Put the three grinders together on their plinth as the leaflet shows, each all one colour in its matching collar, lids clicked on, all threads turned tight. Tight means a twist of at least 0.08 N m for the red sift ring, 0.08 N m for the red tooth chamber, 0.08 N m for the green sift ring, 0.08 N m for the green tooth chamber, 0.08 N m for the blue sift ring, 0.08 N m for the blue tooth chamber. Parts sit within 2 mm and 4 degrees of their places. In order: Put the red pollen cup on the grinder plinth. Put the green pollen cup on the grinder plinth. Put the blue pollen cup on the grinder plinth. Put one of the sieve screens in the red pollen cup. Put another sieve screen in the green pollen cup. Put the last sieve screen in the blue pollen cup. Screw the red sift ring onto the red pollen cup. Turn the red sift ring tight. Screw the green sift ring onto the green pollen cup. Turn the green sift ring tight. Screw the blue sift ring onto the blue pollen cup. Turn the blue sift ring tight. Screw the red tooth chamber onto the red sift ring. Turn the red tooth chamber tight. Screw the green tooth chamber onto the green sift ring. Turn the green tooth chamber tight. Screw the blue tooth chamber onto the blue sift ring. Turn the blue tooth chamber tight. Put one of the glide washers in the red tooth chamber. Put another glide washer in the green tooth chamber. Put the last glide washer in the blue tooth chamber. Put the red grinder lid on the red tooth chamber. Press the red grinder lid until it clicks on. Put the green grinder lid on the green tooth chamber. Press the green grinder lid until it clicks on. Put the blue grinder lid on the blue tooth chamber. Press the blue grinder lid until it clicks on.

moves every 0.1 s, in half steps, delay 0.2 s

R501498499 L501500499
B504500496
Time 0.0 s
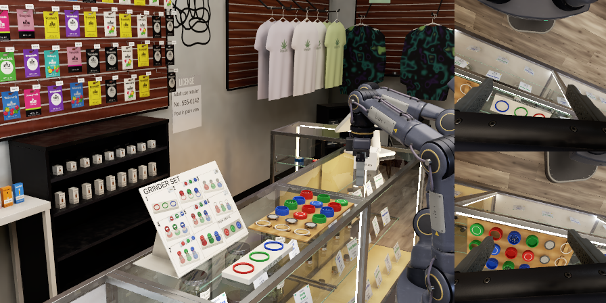C512 R629604719500600500474500404110e687567671 L598599617500600500474500404110e630564550

L503498497 B516500484
B531499468
B545498453
B555498444
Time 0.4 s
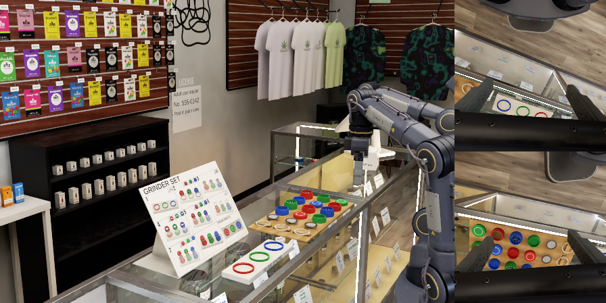C512 R630604721500600500471500404110e686567671 L596598620500600500471500404110e627564552

R498500499 B562497438
B562497437
B556497442
L507498497 B548498449
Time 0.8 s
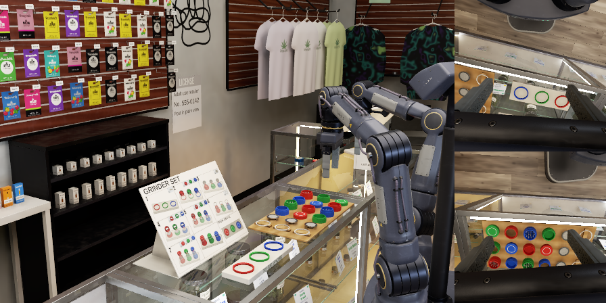C512 R628604734500600500456500410110e677567675 L578599640500600500456500410110e601564566

B535499464
B519499480
hold
hold
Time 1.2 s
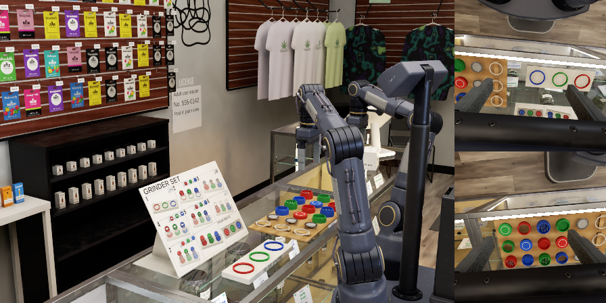C512 R628604745500600499445500417110e669567680 L567599658500600500445500417110e578564583

hold
hold
hold
hold
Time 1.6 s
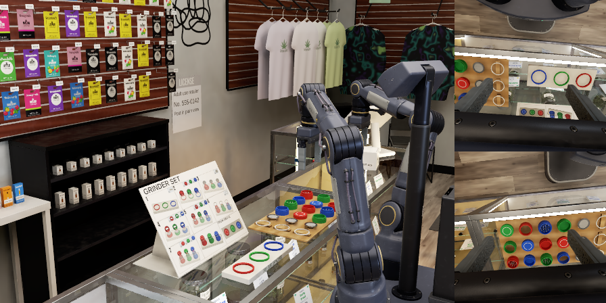C512 R630604745500600500444500417110e669567681 L567598658500600500444500417110e576564585

hold
hold
R494506499500500500460 L496500489
R483518503500500500460 L487500478
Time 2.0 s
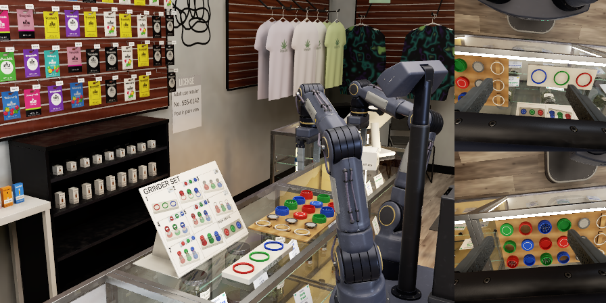C512 R629604745500600500444500417110e669567681 L567599659500600500444500417110e576564585

R462546508502500501460 L469498451
R441574515 L452498425
R426600519500500500472 L438498405
R418612522 L433500397
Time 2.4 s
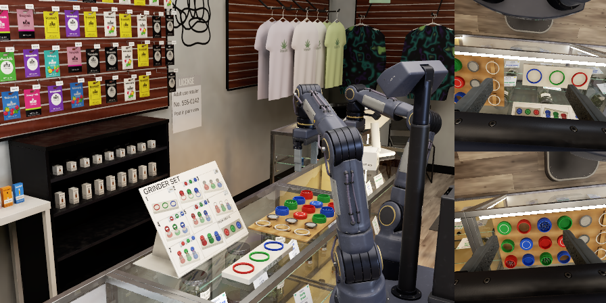C512 R624611747500600500444500417089e668567683 L563599652500600500444500417110e575564581

R417616524 L431500396
R416616525 L432500395
R416618525502498501500 L431498392
R417616524 L432498395
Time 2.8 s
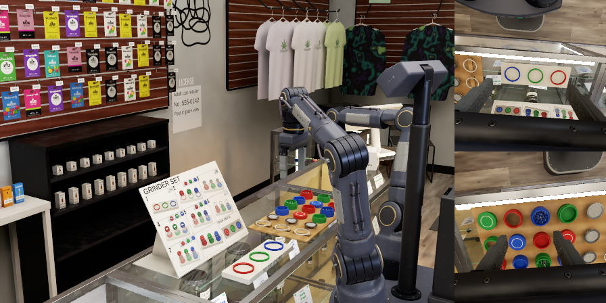C512 R607634752501600499444500417068e662569694 L549599632500600500444500417110e574567565

R422606522 L433498396
R432592520 L433500396
R453562514 L433500393
R476530508 L433498396
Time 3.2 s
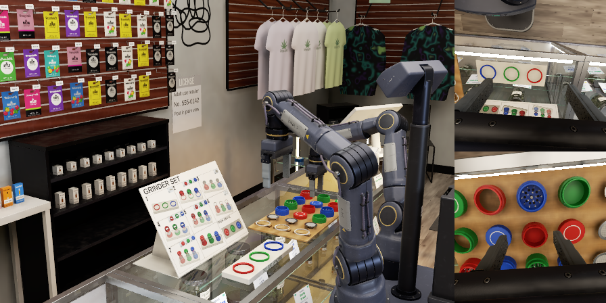C512 R590658757501600500445500417068e650574709 L534599610501600500444501417110e576570553

R490508502 L433498393
L430498394
R500498500 L430500394
L433500397
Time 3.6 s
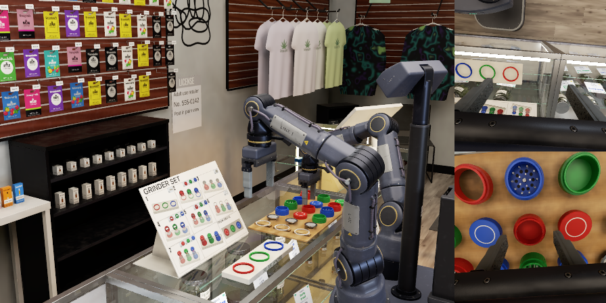C512 R585664758500600500445500417068e644578715 L520599589501600500444501417110e579571548

L437498402
L443498416
L460498442
L477498466
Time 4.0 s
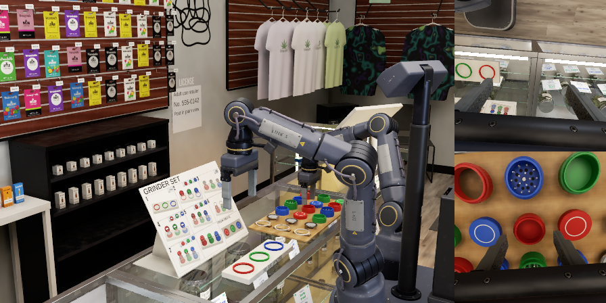C512 R585664759500600500445500417068e644578715 L506599568501600500444501417110e578569554

L493498488
hold
hold
hold
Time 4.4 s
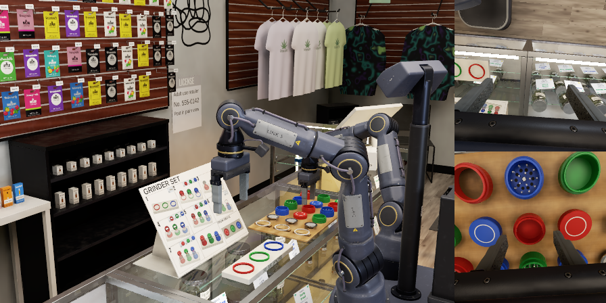C512 R585664759500600500445500417068e644578715 L502599562500600500444500417110e575568559

hold
R503498499
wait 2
R504508500
R504518500 L503498499
R504528500
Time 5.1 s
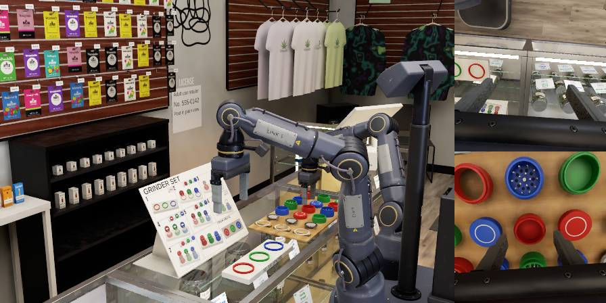C512 R585664759500600500445500417068e644578715 L502599562500600500444500417110e575568559

R503532499
R503530499
R503522499
R502510501
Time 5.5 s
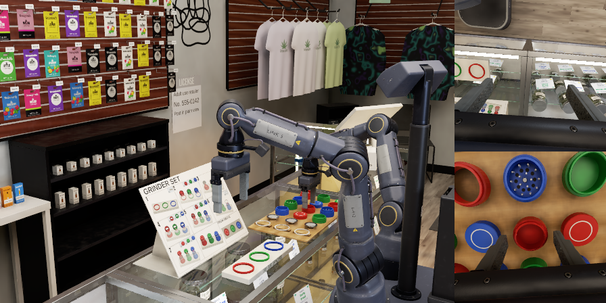C512 R585669759500600500445500417068e643579716 L502599562500600500444500417110e575568559

hold
hold
hold
R501498498500500500460
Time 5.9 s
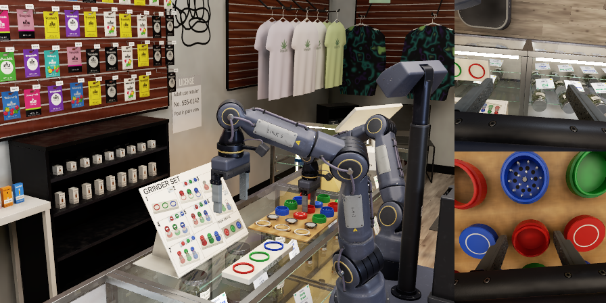C512 R585672759500600500445500417068e642579717 L502599562500600500444500417110e575568559

R501498498500500500460
R501500498500500500460
hold
R503500499500500500460
R503500499500500500490
R503494499500500500490
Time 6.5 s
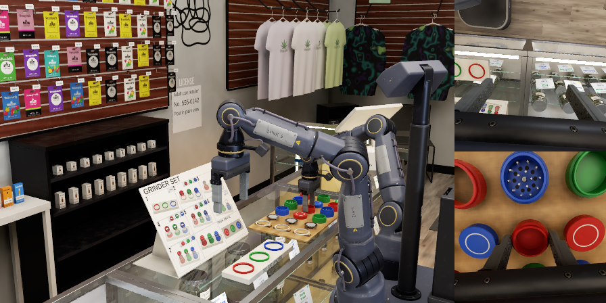C512 R585672759500600500445500417055e642580717 L502599562500600500444500417110e575568559

R503484499499500502490
R500466496
R497444492
R486442473
R470458443
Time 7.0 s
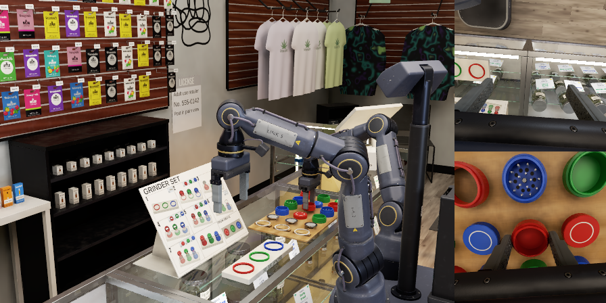C512 R585668758500600500445500417055e643579716 L502599562500600500444500417110e575568559

R455478411
R445492390
R438498378
R437500375e472498493
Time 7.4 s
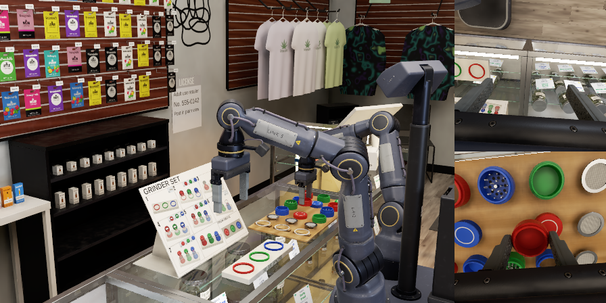C512 R578661745500600500445500417055e644575711 L502599562500600500444500417110e575568559

R435498374500500500500
R437498379
R436498377
R436500377
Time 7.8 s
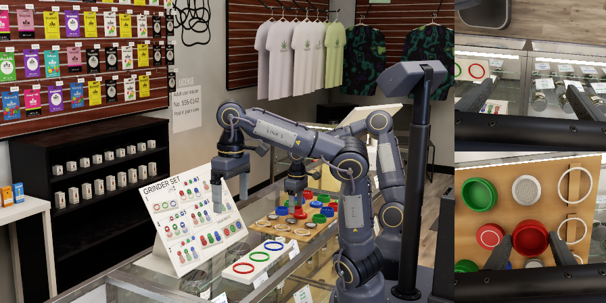C512 R565661720500600501445501417055e639574709 L502599562500600500444500417110e575568559

R437500375
R438500378
R437500375
R435502374
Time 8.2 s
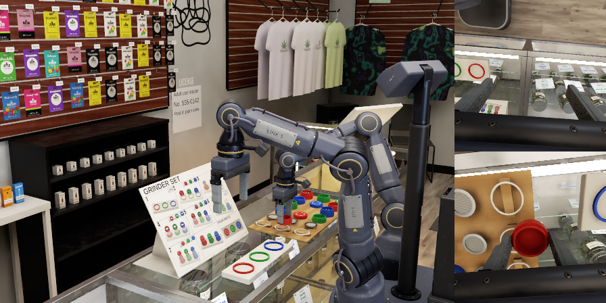C512 R551661695500600501445501417055e626575705 L502599562500600500444500417110e575568559

R435502379
R436502377e415528451
R438502378
R438504378
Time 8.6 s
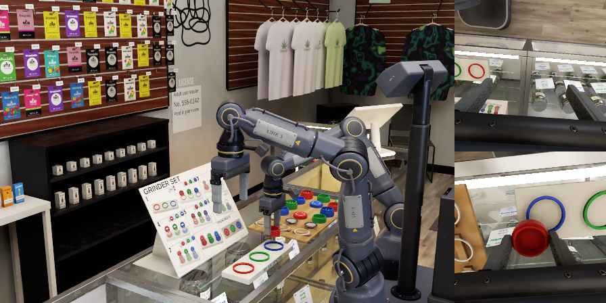C512 R537661669501600501445501417055e609578697 L502599562500600500444500417110e575568559

R438502378
R438502378
R438502382
R445504395
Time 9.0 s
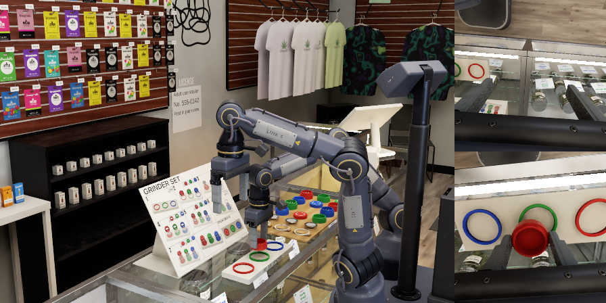C512 R524662643501600501445501417055e592585683 L502599562500600500444500417110e575568559

R459502417
R475500447
R488498479
L505498503
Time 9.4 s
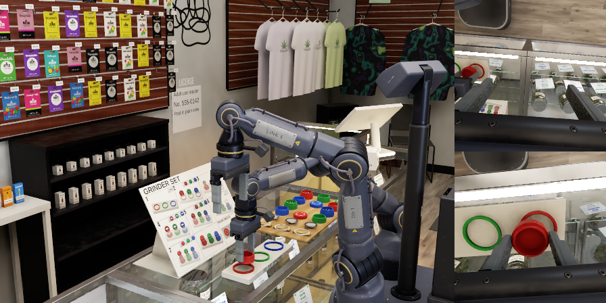C512 R513663623500600501445501417055e580596664 L501599562500600500444500417110e575568559

hold
hold
hold
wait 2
R504496502
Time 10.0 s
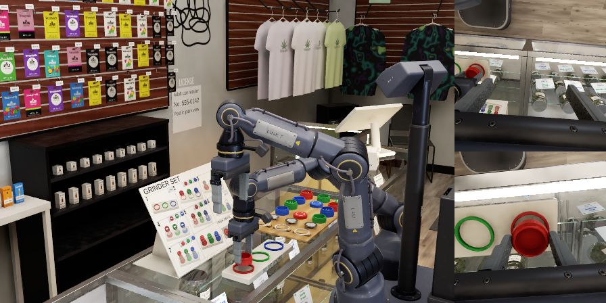C512 R512663621500600500445500417055e579598662 L502599562500600500444500417110e575568559

hold
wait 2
R503506499
R503512499
R504518502
